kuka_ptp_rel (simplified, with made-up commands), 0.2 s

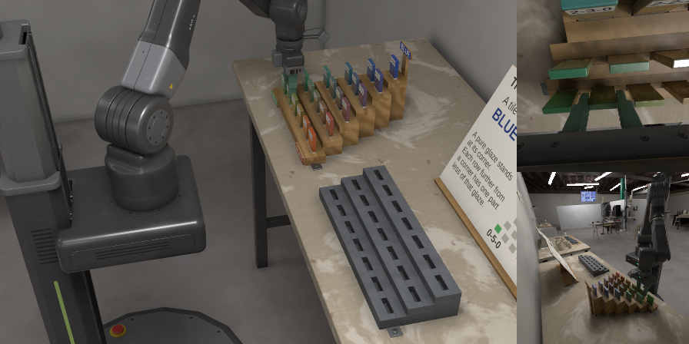R joints -48 49 82 0 48 48, 464 355 886, 0 0 -100, 1 -100 0, 35. Torso joints 487. Base. Camera 88 -1206 1802, 14 79 -59, 98 -20 -3

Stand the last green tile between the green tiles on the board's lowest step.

PTP_REL {A1 0.01, A2 0.09, A3 0.02, A4 0.02, A5 -0.11, A6 -0.02}
GRIP(44.9)
